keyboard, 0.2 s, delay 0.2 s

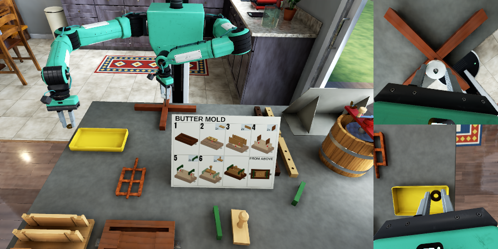R -486 619 703, 3 97 -25, -99 0 -14, 25. L -106 680 1037, -1 100 -1, -56 0 83, 45. Base. Camera 787, 1 65 76, 100 -2 0

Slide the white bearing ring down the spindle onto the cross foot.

R> x25 L> d1 f19 x10
